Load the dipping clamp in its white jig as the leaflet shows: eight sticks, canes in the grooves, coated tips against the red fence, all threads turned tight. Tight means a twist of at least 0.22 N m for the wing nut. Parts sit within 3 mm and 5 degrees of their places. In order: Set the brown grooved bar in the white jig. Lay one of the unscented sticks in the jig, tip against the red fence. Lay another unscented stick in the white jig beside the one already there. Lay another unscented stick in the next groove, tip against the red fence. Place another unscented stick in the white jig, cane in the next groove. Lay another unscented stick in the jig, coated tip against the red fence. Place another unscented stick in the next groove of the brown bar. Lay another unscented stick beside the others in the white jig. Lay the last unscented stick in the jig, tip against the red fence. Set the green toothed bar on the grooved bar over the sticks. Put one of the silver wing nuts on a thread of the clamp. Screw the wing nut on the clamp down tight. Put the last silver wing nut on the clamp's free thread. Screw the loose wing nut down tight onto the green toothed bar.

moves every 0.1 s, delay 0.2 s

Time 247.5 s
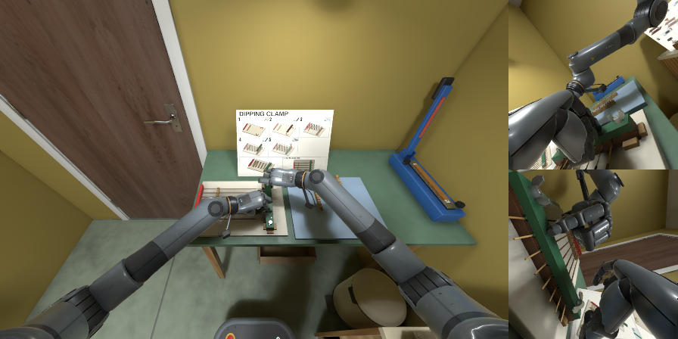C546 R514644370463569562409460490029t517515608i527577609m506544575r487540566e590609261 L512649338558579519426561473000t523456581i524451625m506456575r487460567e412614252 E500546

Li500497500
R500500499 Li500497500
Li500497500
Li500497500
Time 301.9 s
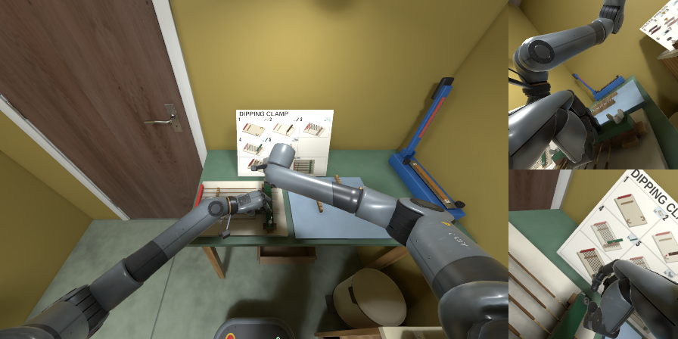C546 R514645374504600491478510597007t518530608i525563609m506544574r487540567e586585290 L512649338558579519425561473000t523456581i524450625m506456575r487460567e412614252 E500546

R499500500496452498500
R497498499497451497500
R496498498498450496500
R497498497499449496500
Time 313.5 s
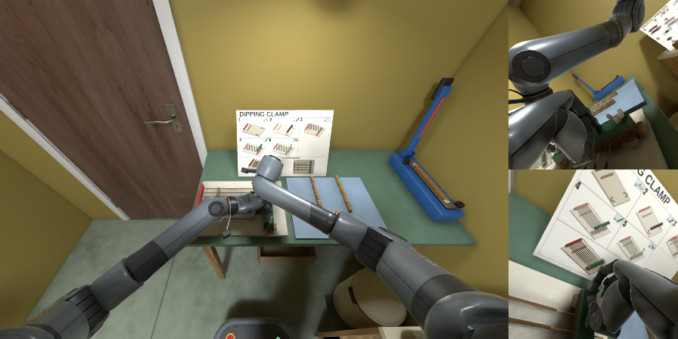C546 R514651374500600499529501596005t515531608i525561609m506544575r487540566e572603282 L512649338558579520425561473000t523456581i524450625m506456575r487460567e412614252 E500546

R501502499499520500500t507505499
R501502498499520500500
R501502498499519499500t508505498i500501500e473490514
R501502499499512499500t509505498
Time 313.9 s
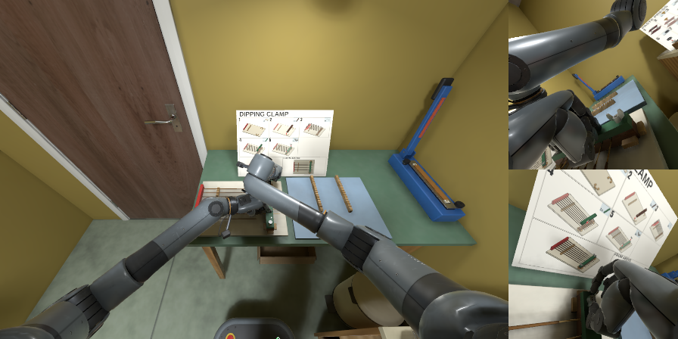C546 R514651374500600499555501584005t514531608i525561609m506544575r487540566e565604283 L512649338558579520425561473000t523456581i524450625m506456575r487460567e412614252 E500546

R501502499499505499500
Rt510505498
hold
Rt510505497
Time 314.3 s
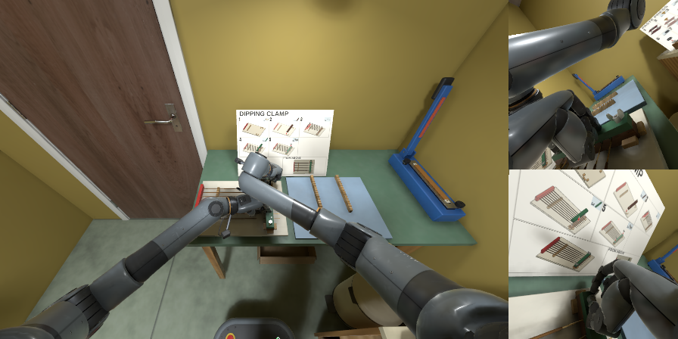C546 R514651374500600499565501576005t515531608i525562609m506544575r487540566e560603284 L512649338558579519425561473000t523456581i524450625m506456575r487460567e412614252 E500546

Rt510505497
R501502499499502500500t511505497i500499500
R501502499499508500500
R500502499499515499500
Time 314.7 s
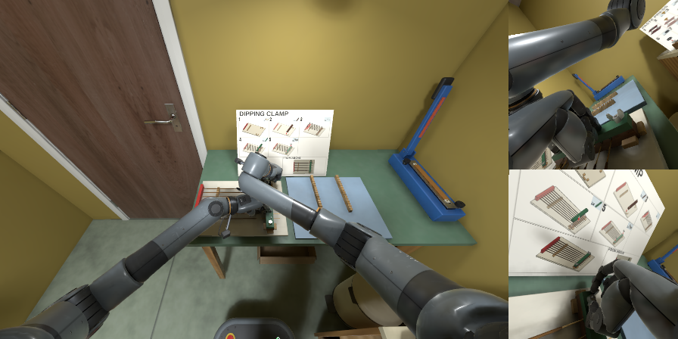C546 R514651374500600499565501576005t516531608i525562609m506544575r487540566e560603284 L512649338558579519425561473000t523456581i524450625m506456575r487460567e412614252 E500546

R500501498499519499500t511505497
R500501498499520499500
R500501498499519499500t511506497
R500501497500519500500
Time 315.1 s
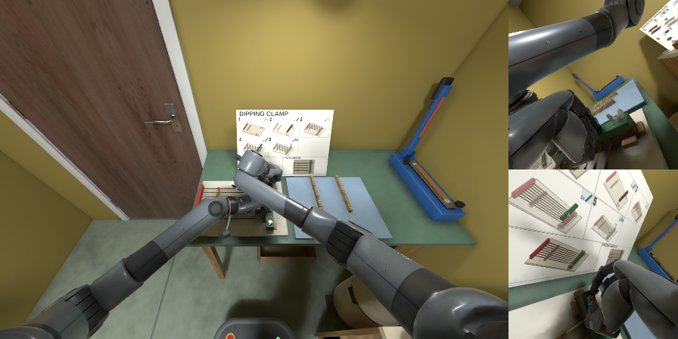C546 R514651374500600499579500561005t516531608i525561609m506544575r487540566e555602285 L512649338558579519425561473000t523456581i524450625m506456575r487460567e412614252 E500546

R500501497499520500500t512506497
R499501497499519500500
R500502496499519499500e466470515
R500501495499519499500i500498500e467467517
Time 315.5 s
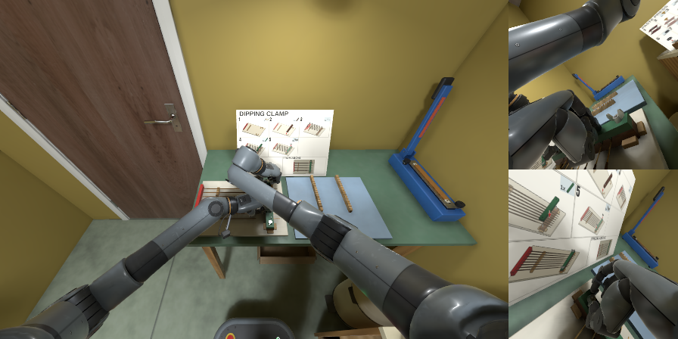C546 R514651374500600499593500538005t515531608i525562609m506544575r487540566e546599287 L512649338558579519425561473000t523456581i524450625m506456575r487460567e412614252 E500546

R500501496499513500500e473472513
hold
Ri500499501 Li500503498
Rt513508497
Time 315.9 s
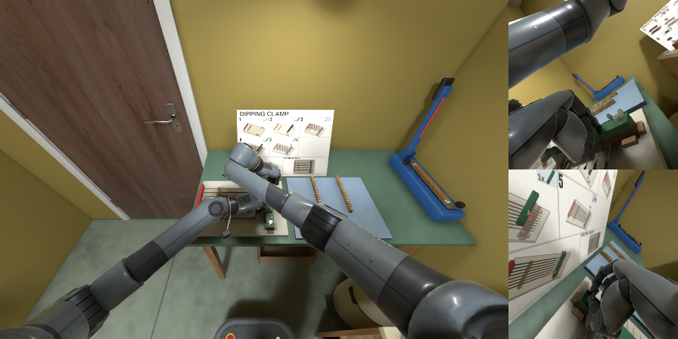C546 R515651374502600499598498518005t515530607i525561608m506544575r487540566e540594291 L513649338558579519425561473000t523456581i524450625m506456575r487460567e412614252 E500546

R499500495t513506498i500502501 Li500503498
R499500497499493502500e497491506 Li500503498
R499500497499484502500i500503501 Li500503498
R500496498500478501500t513506498e517499504
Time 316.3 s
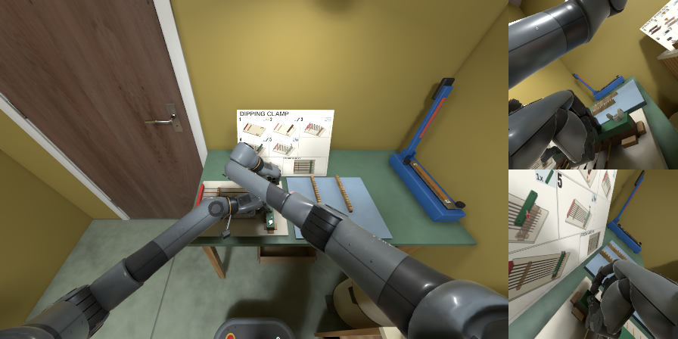C546 R515651374502600499598499520006t515530607i525561609m506544575r487540566e540594290 L513649338558579519426561473000t523456581i524450625m506456575r487460567e412614252 E500546

R500491500499474501500i500503501 Li500503498
R501484502499474501500 Li500503498
R500479503500472501500t506505496
R499486505500467500500t503505496i500499499 L499507498
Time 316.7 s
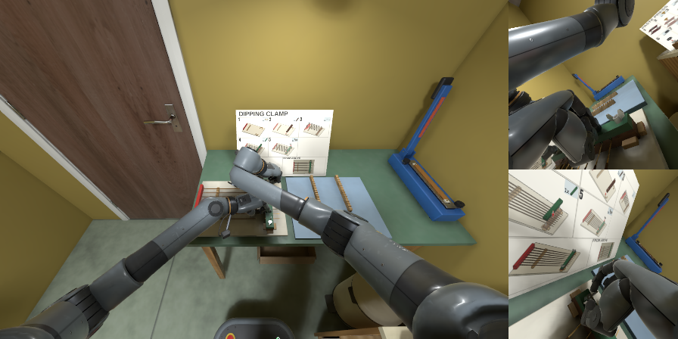C546 R514649373501600498586500552007t523530609i525564610m506544575r487540566e552598289 L512649338558579519425561473000t523456581i524451624m506456575r487460567e411614252 E500546

R499498503499462500500t495498500 Li500502499
R500502501499458501500t493495502
R501502500499457501500t492495502
R501502500499458501500
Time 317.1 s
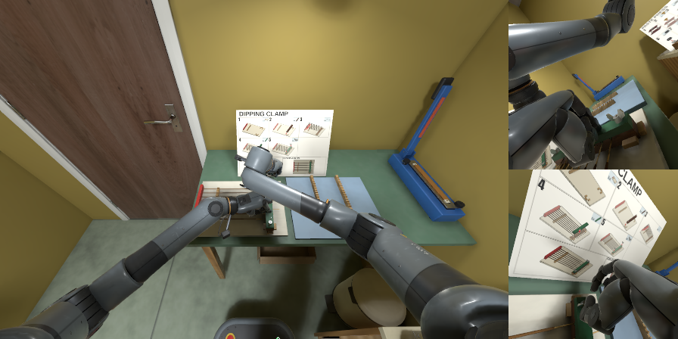C546 R514644374501600498549501587003t524534606i525563609m506544575r487540566e567598287 L512649338558579519425561473000t523456581i524451624m506456575r487460567e412614252 E500546

R501502500498458500500t497499501
R500502500497458500500
R500501500497457500500e511477512
R499501500497457500500
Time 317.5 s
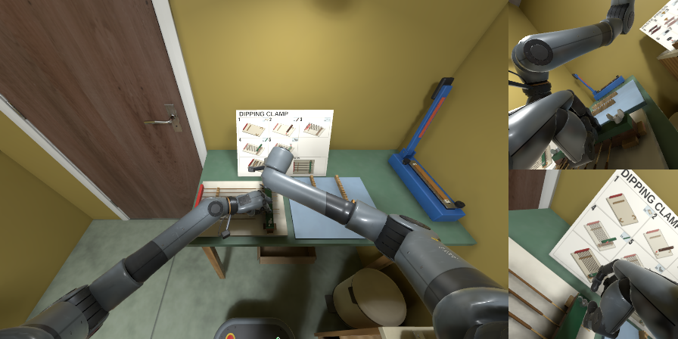C546 R514645375503600497489504599007t518530607i525563609m506544575r487540566e581596285 L512649338558579519425561473000t523456581i524450625m506456575r487460567e411614252 E500546

R499500500496458499500
R498500499496458498500
R498499499497458497500
R498499498497458495500
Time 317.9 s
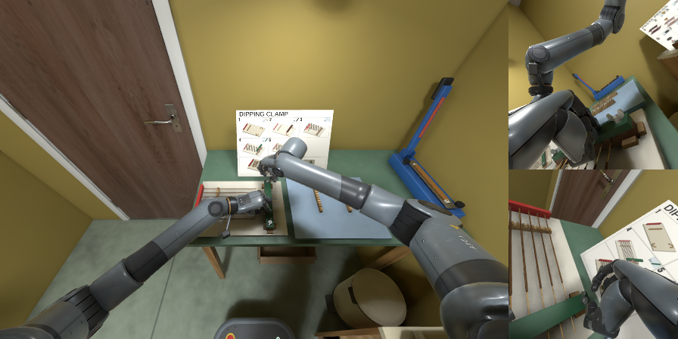C546 R514645375508600494432510573007t518530608i525563609m506544575r487540566e587586289 L512649338558579519425561473000t523456581i524450625m506456575r487460567e411614252 E500546

R497499497497458493500 Li500502499
R497498497498459492500
R497498496498461492500
R497498495499467494500
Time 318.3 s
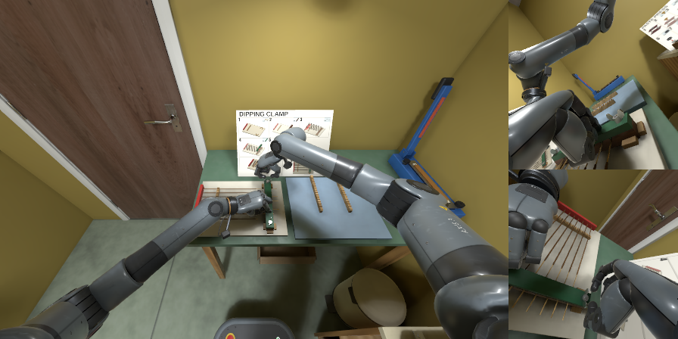C546 R514645376519598499404519520007t518530608i525563609m506544575r487540566e580579296 L512649338558579519425561473000t523456581i524450625m506456575r487460567e411614252 E500546

R496498494499475496500
R496498495500485497500
hold
hold
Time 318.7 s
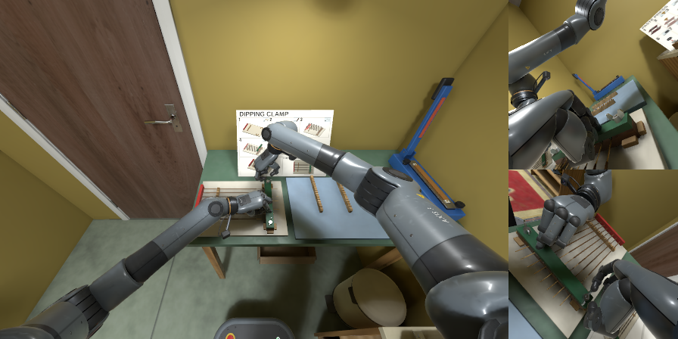C546 R514644376526596507406526478007t518530608i525563609m506544575r487540566e568575301 L512649338558579519425561473000t523456581i524450625m506456575r487460567e412614252 E500546

hold
hold
R496498494501496502500t500501500i500499500
R496498494501494503500t500504498i500496498m500500498r500500499
R497499494501493504500t500501499i500499499m500500499r500500501
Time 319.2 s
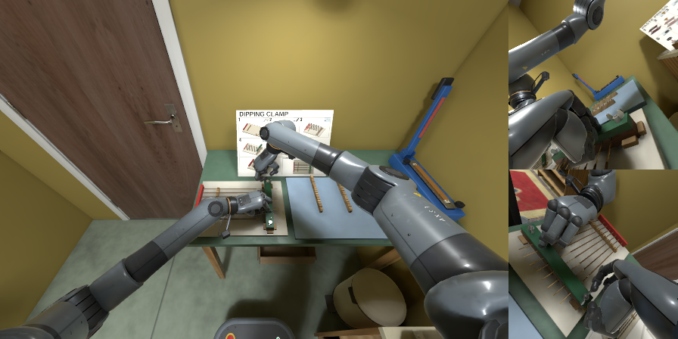C546 R513644376526596508407527476007t518530608i525563609m506544575r487540566e566574302 L512649338558579519425561473000t523456581i524450625m506456575r487460567e412614252 E500546

R497499494501493504500t500504498i500496498m500500498r500500499
R497499494502493504500t501507498i500494498m500500497r500500497
R496498495502492504500t501507498r500500497
R496498495502492504500t499497502i500503503m500500502r500500502 Li500503498
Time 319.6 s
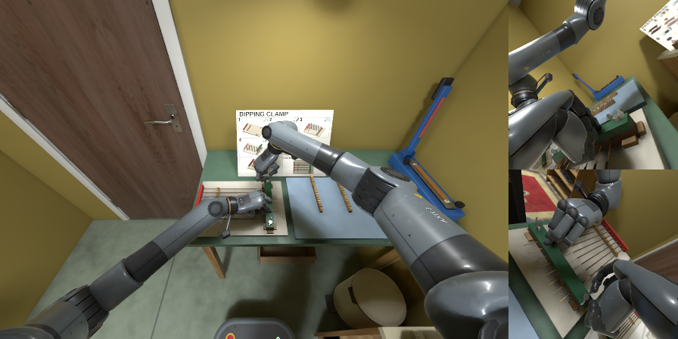C546 R513645376521597511408523468002t518533606i525559607m506544573r487540566e567575301 L512649338558579519425561473000t523456581i524450625m506456575r487460567e412614252 E500546

R495497494502492504500r500500503 Li500503498
R495498494502492504500i500505502 Li500503498
R496498494502493504500
R495497494501492504500t500499500
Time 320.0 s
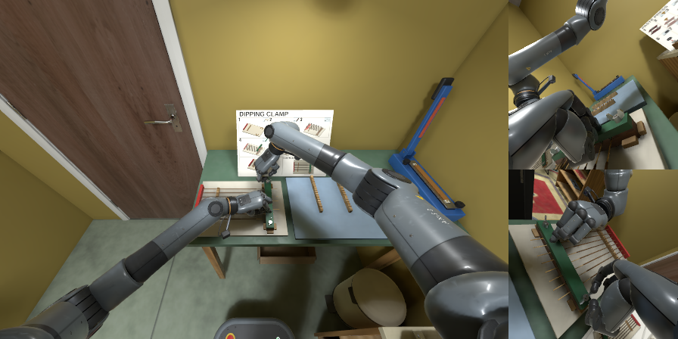C546 R513645376514598515411519459002t517533607i525560609m506544574r487540567e567576301 L512649338558579519425561473000t523456581i524450625m506456575r487460567e412614252 E500546

R495497494502492504500
R494497493502492504500
R495497493502492504500
R494497494502492504500
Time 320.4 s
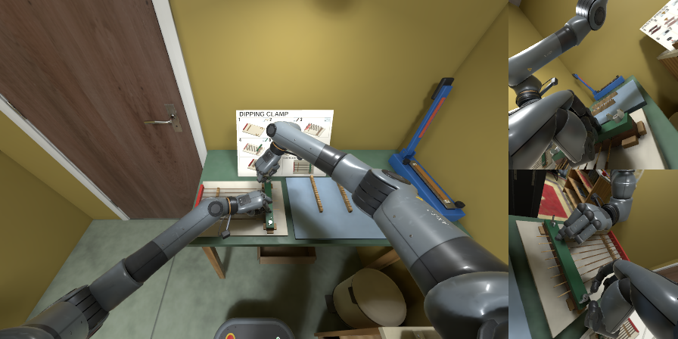C546 R513645376507598517414515451005t517531608i525561609m506544575r487540567e567576301 L512649338558579519425561473000t523456581i524450625m506456575r487460567e412614252 E500546

R493497493502492505500
R493497493502492504500
R495499493502493503500
R493501493
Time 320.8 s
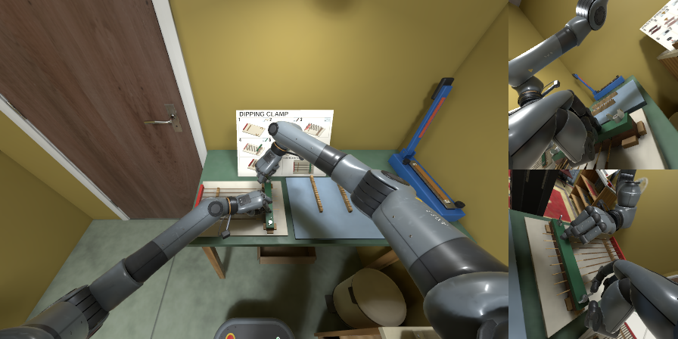C546 R512646376500598519418511444005t517531607i525561609m506544575r487540567e567577301 L512649338558579519425561473000t523456581i524450625m506456575r487460567e412614252 E500546

R494504492
R493505492501498501500
R494505492
R494501493
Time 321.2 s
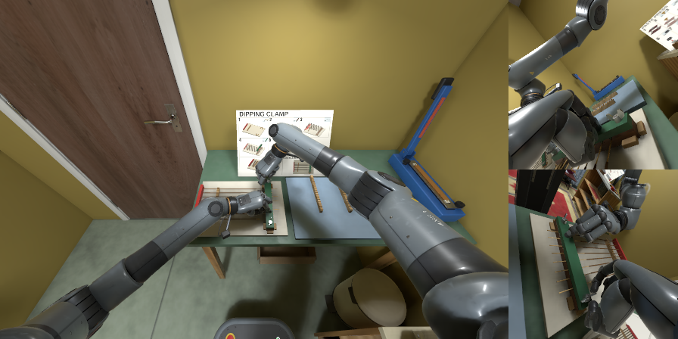C546 R512649375498598519420510441004t517531607i525561608m506544575r487540567e565578301 L512649338558579519425561473000t523456581i524450625m506456575r487460567e412614252 E500546

R495498493501498501500
hold
hold
hold
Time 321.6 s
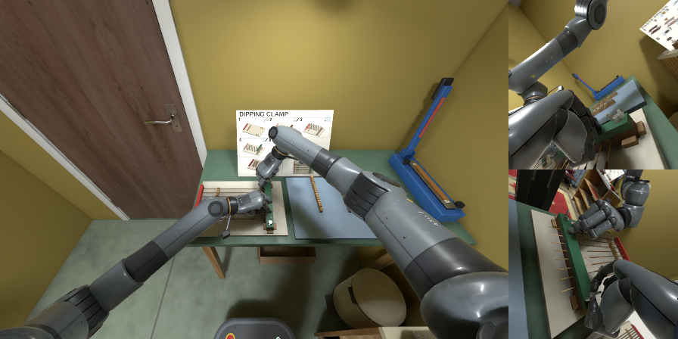C546 R513651376498598519420510441005t517531607i525562609m506544575r487540567e563578301 L512649338558579519425561473000t523456581i524450625m506456575r487460567e412614252 E500546

R493495494502505501500
R495497495502513502500
R497497496502516501500i500499501e503500500
R499498498501517500500 L500507499
R499499499500517501500
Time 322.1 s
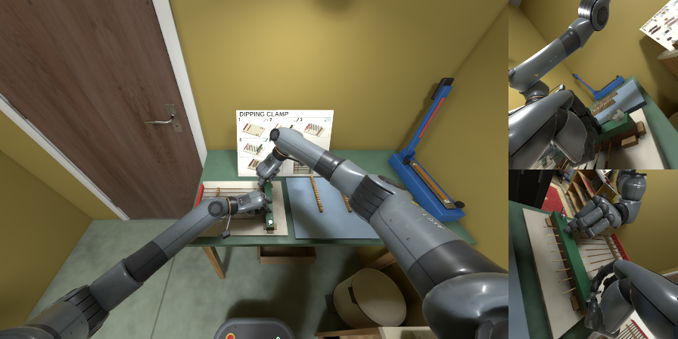C546 R513651376500598520414510450005t517531607i525562608m506544575r487540567e567580299 L512649338558579520425561473000t523456581i524450625m506456575r487460567e412614252 E500546

R499500500501517501500
R499500501501517500500i500498501
R500499502500518500500t504502499i500499501
R501500502501519500500 Li500502499
